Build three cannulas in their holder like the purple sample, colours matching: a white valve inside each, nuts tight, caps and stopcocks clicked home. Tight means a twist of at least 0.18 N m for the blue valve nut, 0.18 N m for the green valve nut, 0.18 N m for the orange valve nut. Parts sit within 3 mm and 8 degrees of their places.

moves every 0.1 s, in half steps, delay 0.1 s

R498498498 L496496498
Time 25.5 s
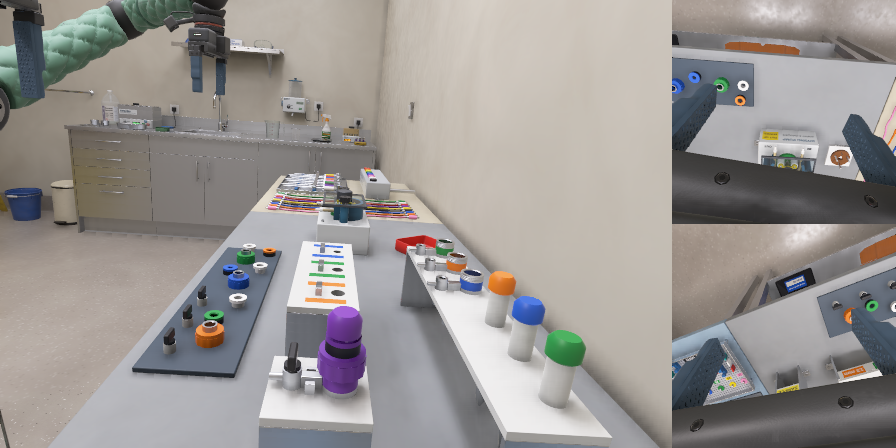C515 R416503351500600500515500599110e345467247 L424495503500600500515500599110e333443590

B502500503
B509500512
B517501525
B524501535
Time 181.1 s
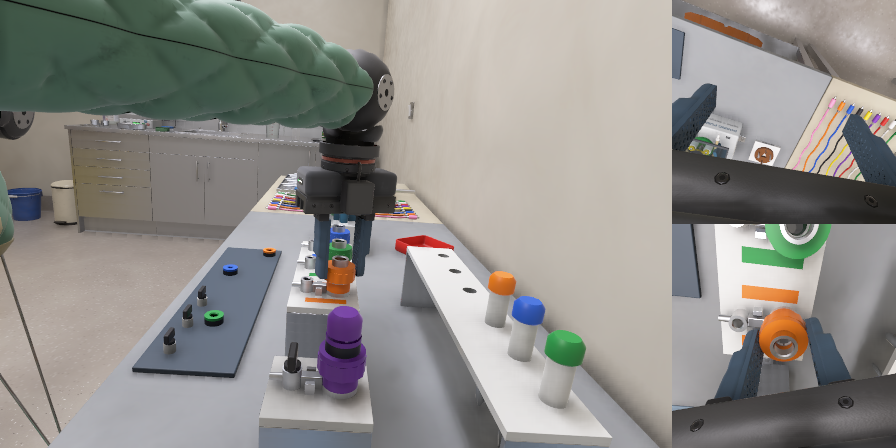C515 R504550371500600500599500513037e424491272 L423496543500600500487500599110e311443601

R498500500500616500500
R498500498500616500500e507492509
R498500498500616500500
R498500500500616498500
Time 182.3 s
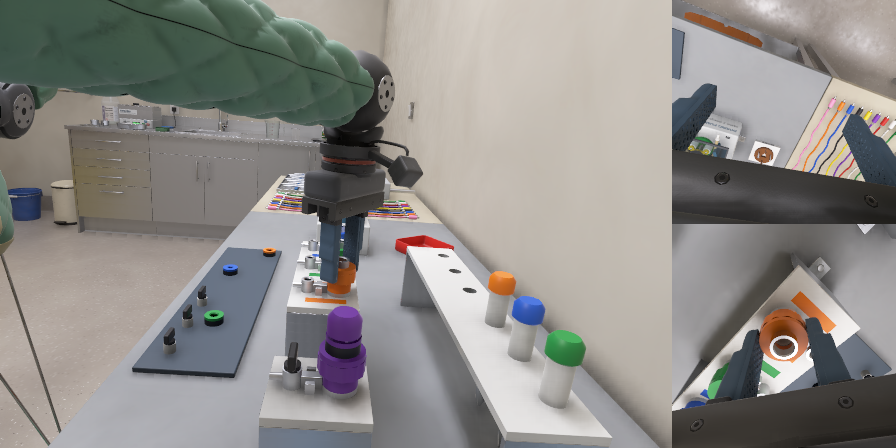C515 R504550371500600500427500431037e423486273 L423496543500600500487500599110e311443602

R498500498500616500500e507492509
R498500498500618500500
R498500498500616500500
R498500498500608500500e507490511
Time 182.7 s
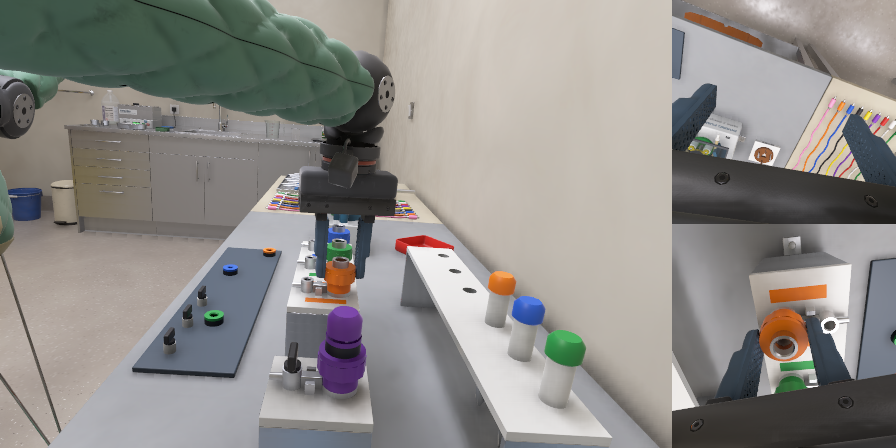C515 R504550371499600500400499507037e423484273 L423496543500600500487500599110e311443602

R498500498500570500500
R498500498500528500500
hold
hold
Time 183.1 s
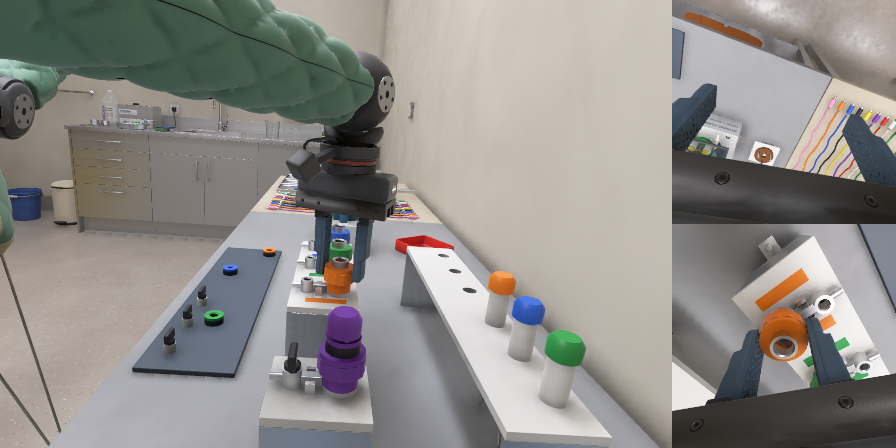C515 R504550371500600500408499538037e423483274 L423496543500600500487500599110e311443601

R498500498500500500510
hold
hold
hold
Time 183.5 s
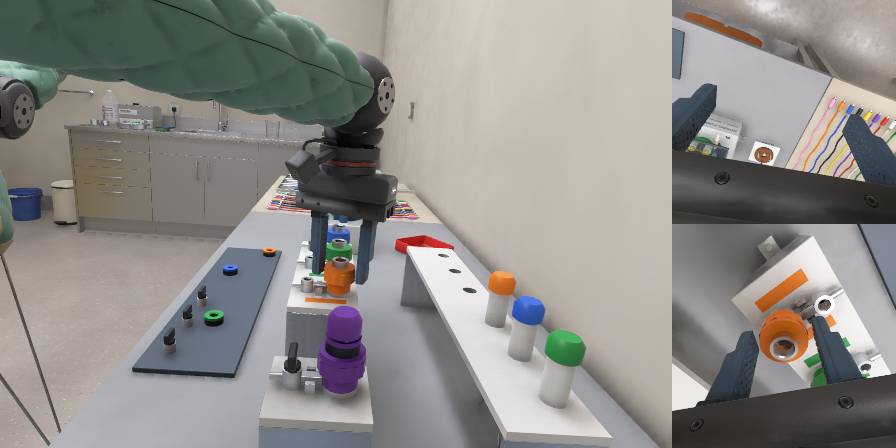C515 R504551371499600500408499539047e423483274 L423496543500600500487500599110e311443601

R498496498500490500500
R496496498500452500500
R498496498500410500500
R498496498500390500500e508514505
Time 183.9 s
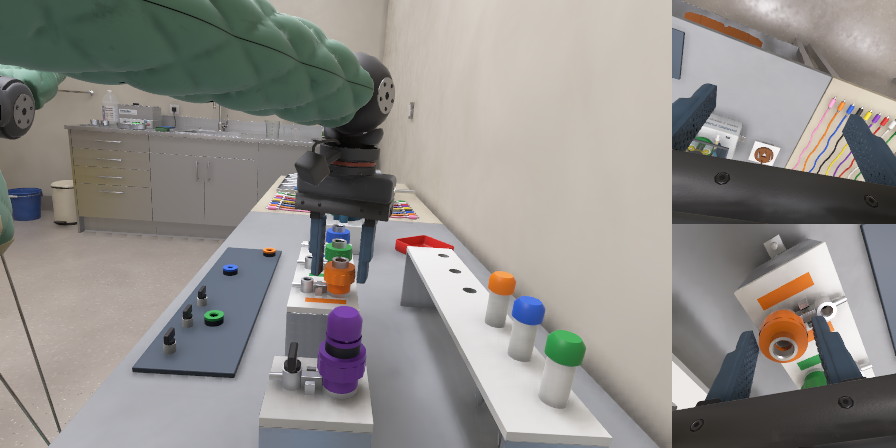C515 R503550371499600500400499507047e423484273 L423496543500600500487500599110e310443602

R498498498502386500500
R498498500502386500500e508514505
R498498498500382500500
R498496498500382498500e509508507
